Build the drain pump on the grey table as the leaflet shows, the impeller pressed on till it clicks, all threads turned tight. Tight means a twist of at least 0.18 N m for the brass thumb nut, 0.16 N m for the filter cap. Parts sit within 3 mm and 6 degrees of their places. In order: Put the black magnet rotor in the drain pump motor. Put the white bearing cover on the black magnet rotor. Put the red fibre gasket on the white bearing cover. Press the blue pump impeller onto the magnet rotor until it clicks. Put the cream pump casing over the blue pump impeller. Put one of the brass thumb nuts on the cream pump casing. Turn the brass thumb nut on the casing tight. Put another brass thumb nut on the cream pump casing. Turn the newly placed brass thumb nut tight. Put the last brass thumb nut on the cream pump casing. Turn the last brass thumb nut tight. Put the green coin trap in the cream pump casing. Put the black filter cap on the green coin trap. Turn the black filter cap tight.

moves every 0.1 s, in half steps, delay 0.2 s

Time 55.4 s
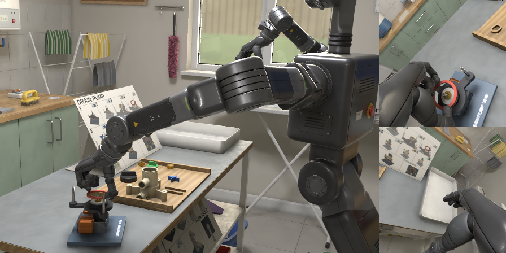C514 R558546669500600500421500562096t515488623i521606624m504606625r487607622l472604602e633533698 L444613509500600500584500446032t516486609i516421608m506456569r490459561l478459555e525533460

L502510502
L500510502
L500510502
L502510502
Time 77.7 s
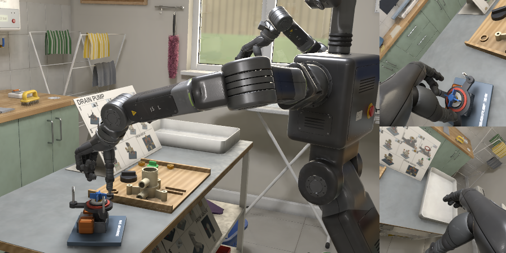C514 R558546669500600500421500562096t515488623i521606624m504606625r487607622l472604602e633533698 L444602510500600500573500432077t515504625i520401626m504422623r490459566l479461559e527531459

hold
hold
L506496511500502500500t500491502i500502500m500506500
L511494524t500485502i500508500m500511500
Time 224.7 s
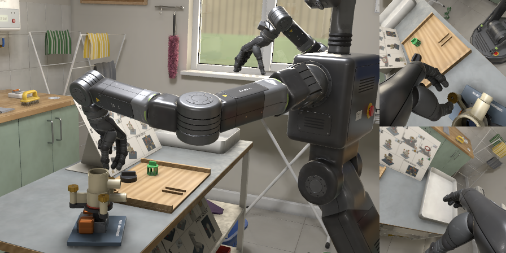C514 R558546669500600500421500562096t515488623i521606624m504606625r487607622l472604602e633533698 L450598527494598480456479412029t516476625i524431626m506431625r490460566l479461559e504553480

L515504559502500500500
L521510576504500499500e487512522
L523512588506498499500
L526514599506498499500
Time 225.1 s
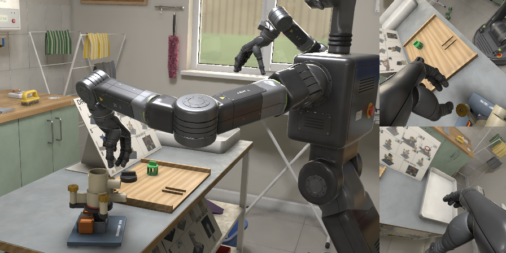C514 R558546669500600500421500562096t515488623i521606624m504606625r487607622l472604602e633533698 L452599538494598481456480412029t516476625i524431626m506431625r490460566l479461559e502556483

L527514601507498497500
L527516605507498497500
L527514603509498497500
L527516603508498499500
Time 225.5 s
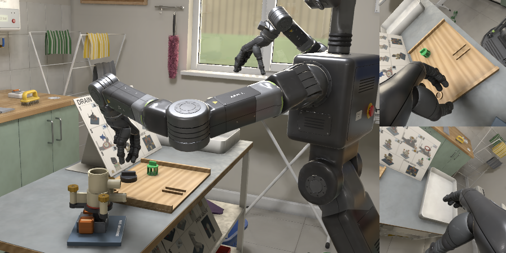C514 R558546669500600500421500562096t515488623i521606624m504606625r487607622l472604602e633533698 L457602559496599485457485411029t516476625i524431626m506431625r490460566l479461559e498561492

L527514603510498500500
L527514603508498499500
L527514603509498497500e487522561
L527516601509498497500
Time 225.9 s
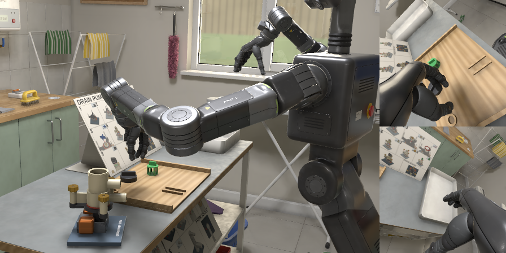C514 R558546669500600500421500562096t515488623i521606624m504606625r487607622l472604602e633533698 L462606580498600491458491410029t516476625i524431626m506431625r490460566l479461559e495567504

L526514597508498499500
L525514593508500499500
L522512584506500499500
L519510574504498499500
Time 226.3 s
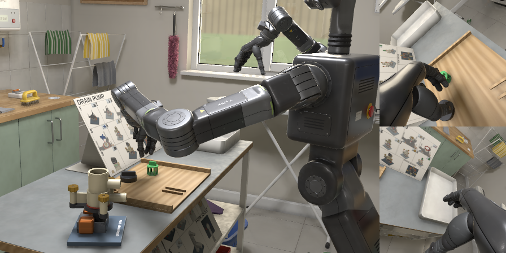C514 R558546669500600500421500562096t515488623i521606624m504606625r487607622l472604602e633533698 L467609601499600496459496409029t516476625i524431626m506431625r490460566l479461559e493572517

L519508563504498501500
L516508553504500501500
L514508545
L508512527502500500500
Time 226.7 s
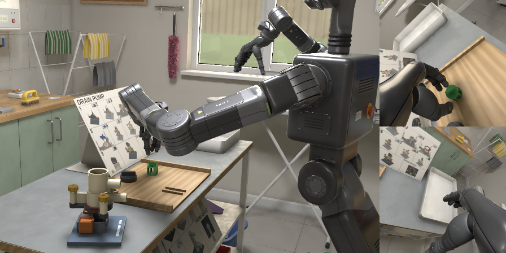C514 R558546670500600500421500562096t515488623i521606624m504606625r487607622l472604602e633533698 L470612615500600498460499409029t516476625i524431626m506431625r490460566l479461559e493574527

L504516513
L502514502
hold
hold
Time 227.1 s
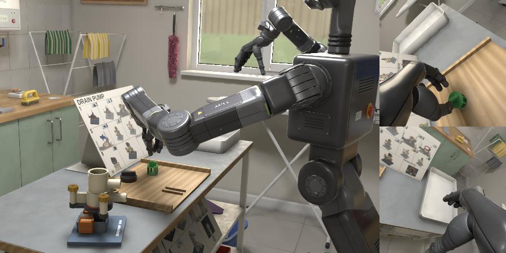C514 R558546670500600500421500562096t515488623i521606624m504606625r487607622l472604602e633533698 L471615619500600499459499409029t516476625i524431626m506431625r490460566l479461559e494575531

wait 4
L501498496
hold
hold
hold
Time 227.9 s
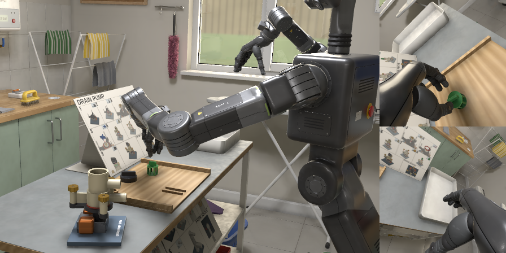C514 R558546670500600500421500562096t515488623i521606624m504606625r487607622l472604602e633533698 L471615618500600499460499409029t516476625i524431626m506431625r490460566l479461559e494576531

L500506500
L500516502
L500524502502498500500
L500526502
L500524500
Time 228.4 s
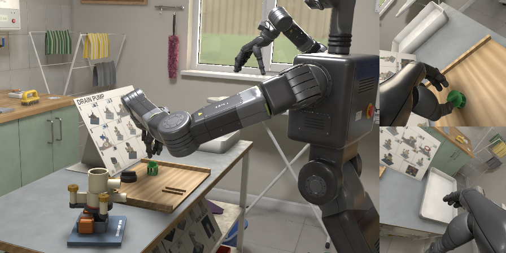C514 R558546670500600500421500562096t515488623i521606624m504606625r487607622l472604602e633533698 L471617619500600499460500409029t516476625i524431626m506431625r490460566l479461559e494577531

L502520500
L502516498
L502510498
hold
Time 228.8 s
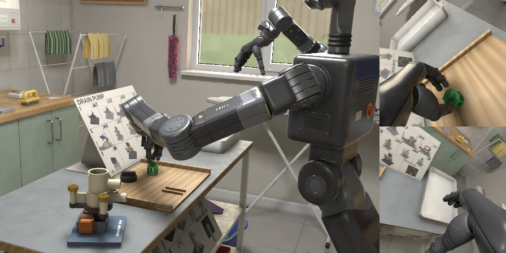C514 R558546670500600500421500562096t515488623i521606624m504606625r487607622l472604602e633533698 L470622619500600500460500408029t516476625i524431626m506431625r490460566l479461559e495579531

hold
Lt499497500i500504500m500502500
Lt499494500i500506500m500504500
L500498498i500506500m500504500
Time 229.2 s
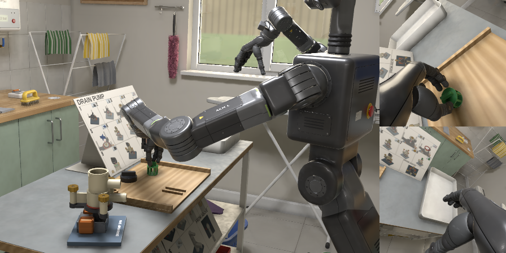C514 R558546670500600500421500562096t515488623i521606624m504606625r487607622l472604602e633533698 L471624619500600500460500408028t515475625i524432626m506432625r490460566l479461559e496579531

Lt500495500i500506500m500504500
Lt500495500i500506500m500504500
L502498500t500495500i500506500m500504500
Lt500495500i500506500m500504500
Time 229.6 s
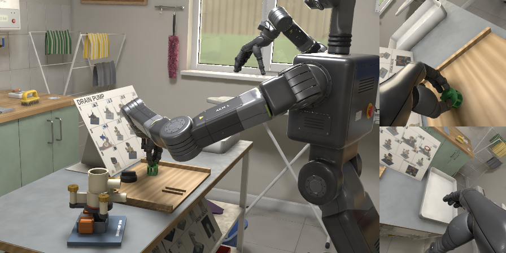C514 R558546670500600500421500562096t515488623i521606624m504606625r487607622l472604602e633533698 L470624619500600500460500408015t515468625i524440626m506437625r490460566l479461559e496579531

Lt500495500i500506500m500504500
Lt500495499i499506499m500504500
Lt500494499m500505500
Lt500500499i499502499m500505500
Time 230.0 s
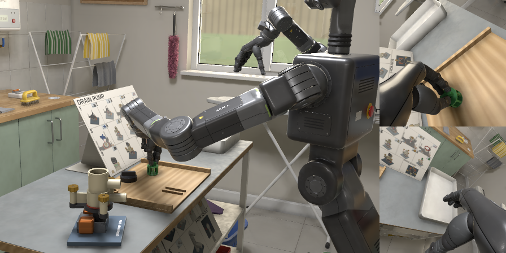C514 R558546670500600500421500562096t515488623i521606624m504606625r487607622l472604602e633533698 L470624619500600500460500408004t515463625i524446626m506442625r490460566l479461559e496579531

Lt501496499i499503499m500501499
Lt501491497i499505498m500501498r500500498l500500498
Lt502485496i499507498m500502498r500500497l501500497
Lt502487496m500504498
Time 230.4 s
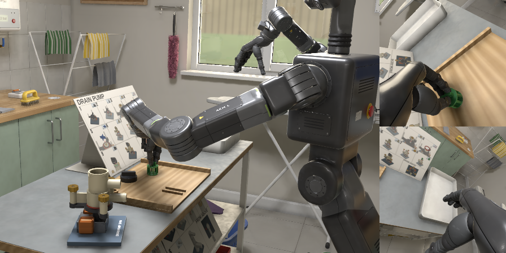C514 R558546670500600500421500562096t515488623i521606624m504606625r487607622l472604602e633533698 L470624619500600500460500408003t515463624i524447626m506443625r490460566l478461559e496579531

Lr500500497l501499497
Lt502489496r500500497
Lr500500497l500500498
Lr500500497l500500498
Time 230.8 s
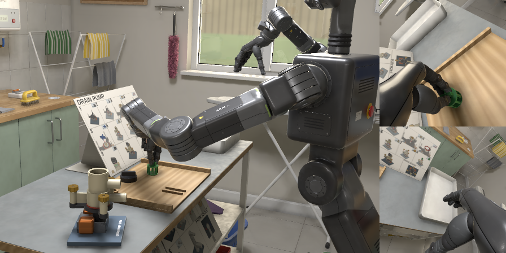C514 R558546670500600500421500562096t515488623i521606624m504606625r487607622l472604602e633533698 L470624619500600500460500408002t515462624i525447626m506443625r490460561l479460555e496579531

hold
Lr500499497l500499498
hold
L500490498
L500478498r499499499l500499499
L498464488500496500500e490480484
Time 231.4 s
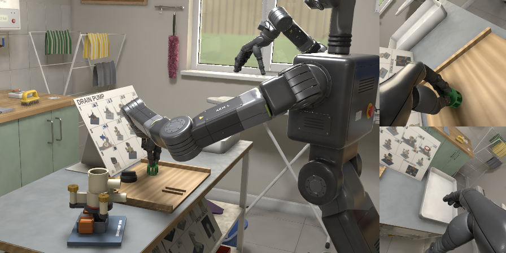C514 R558546670500600500421500562096t515488623i521606624m504606625r487607622l472604602e633533698 L471624619500600500460500408002t515462624i525447626m506443625r491459557l479459552e496579531

L495456467500490500500
L488454444500480500500i497507497r500499499l500500499
L483458425500470500500
L481464414500464500500
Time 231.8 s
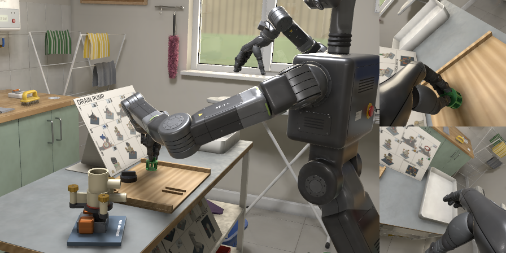C514 R558546670500600500421500562096t515488623i521606624m504606625r487607622l472604602e633533698 L469616614500600500467500406002t515462624i524447626m506443625r490458557l478458551e494575524

L481466414500462500500
L484470421500460500500
L483470427500460500500
L484472433500460500500
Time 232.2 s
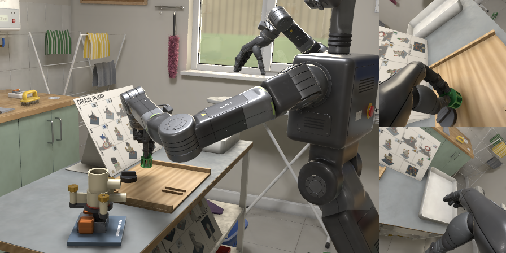C514 R558546669500600500421500562096t515488623i521606624m504606625r487607622l472604602e633533698 L466610599500600500489500401002t514462624i523447626m506443625r490458556l478458551e496571505

L485472435500462500500
L487474437500462498500
L487474437498462500500
L487474439498460500500
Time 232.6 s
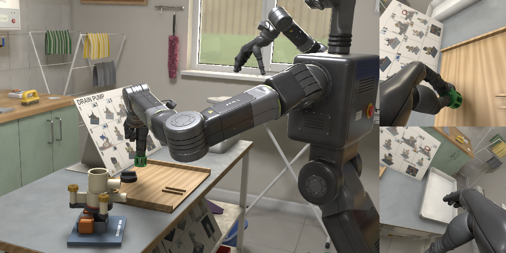C514 R558546669500600500421500562096t515488623i521606624m504606625r487607622l472604602e633533698 L462604585500600500517500401002t514462624i523447626m506443625r490458556l478458551e500565491

L487474439500460500500
L489476442500462500500
L489476442500462500500
L486474443500460500500
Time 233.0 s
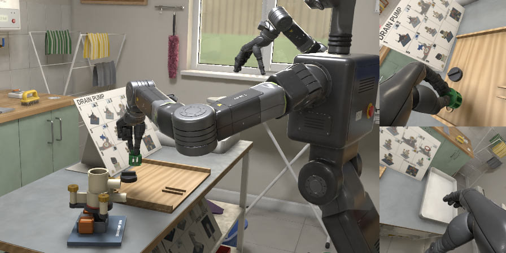C514 R558546669500600500421500562096t515488623i521606624m504606625r487607622l472604602e633533698 L459600573500600500544500410002t514462624i523447626m506443625r490458556l478458551e505558480

L486476443498460500500
L488476444498462500500
L488474444500462500500
L488474444500460500500
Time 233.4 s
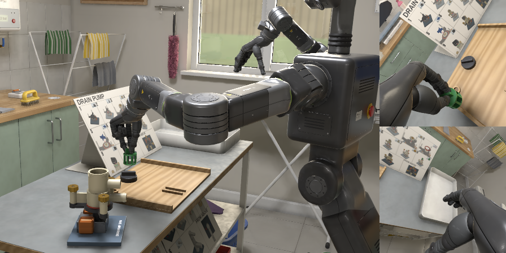C514 R558546669500600500421500562096t515488623i521606624m504606625r487607622l472604602e633533698 L456595561500600500566500425002t514462624i523447626m506443625r490458556l478458551e510549473

L487474441500460500500
L487474441498460500500
L487474439498460500500
L487474439500462502500
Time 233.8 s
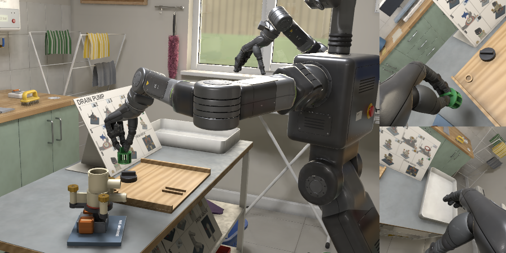C514 R558546669500600500421500562096t515488623i521606624m504606625r487607622l472604602e633533698 L453590549500600500584500446002t514462624i523447626m506443625r490458556l478458551e515540467

L485474437500462502500
L485472435500460500500
L484472431498460500500
L482470429498462500500
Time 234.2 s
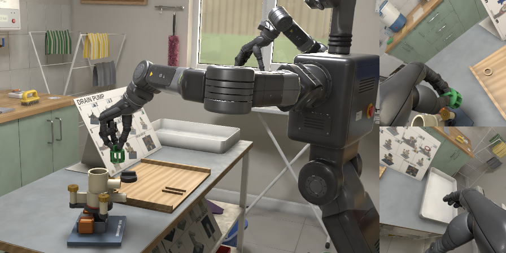C514 R558546669500600500421500562096t515488623i521606624m504606625r487607622l472604602e633533698 L450586536500600500596500472002t514462624i523447626m506443625r490458556l478458551e520532464

L481468424498462500500e524476487
L483468427500466500500e524480487
L486470433500470500500
L488482444500476500500
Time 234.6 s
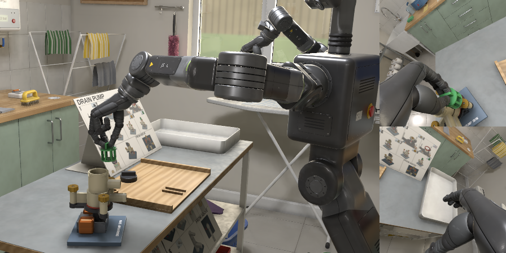C514 R558546669500600500421500562096t515488623i521606624m504606625r487607622l472604602e633533698 L446580521500600500600500498002t514462624i523447626m506443625r490458556l478458551e525527461

L490504458498482500500
L494518475498488500500
L497522491
L502518500500498500500
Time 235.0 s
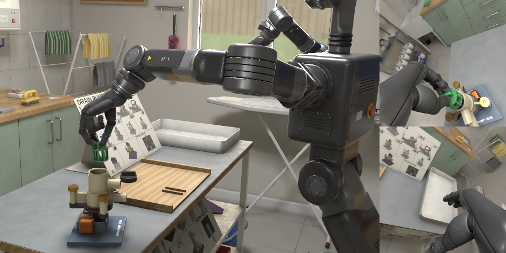C514 R558546669500600500421500562096t515488623i521606624m504606625r487607622l472604602e633533698 L444578510500600500599500514002t514462624i523447626m506443625r490458556l478458551e527525460

hold
hold
hold
hold
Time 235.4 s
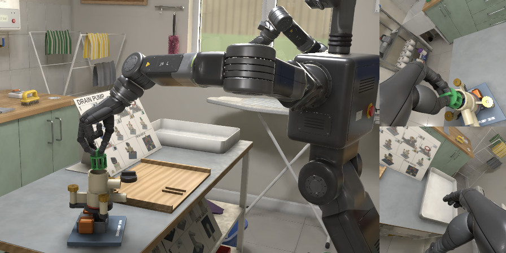C514 R558546669500600500421500562096t515488623i521606624m504606625r487607622l472604602e633533698 L444582509500600500599500516002t514462624i523447626m506443625r490458556l478458551e527525460

L500498502
L499498504
hold
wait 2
L502498502500496502500
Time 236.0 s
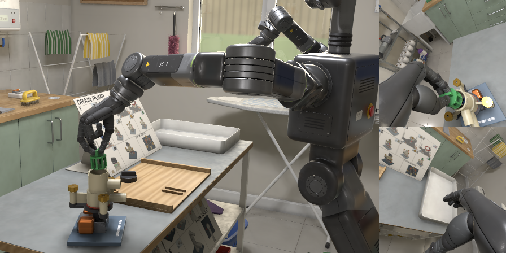C514 R558546669500600500421500562096t515488623i521606624m504606625r487607622l472604602e633533698 L444582510500600500599500516002t514462624i523447626m506443625r490458556l478458551e527525461

L502498502502494502500
L504498503504492503500
L504498501504492503500
L504498501501490504500t503490497i499507498m499505498r500499500
L502498502501490504500
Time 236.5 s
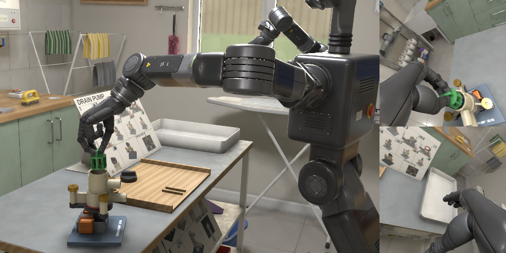C514 R558546669500600500421500562096t515488623i521606624m504606625r487607622l472604602e633533698 L444582510499600502598501520002t514462624i523447626m506443625r490458556l478458551e527525460

L502500502502492502500
L502504502
L502508502
L502510502
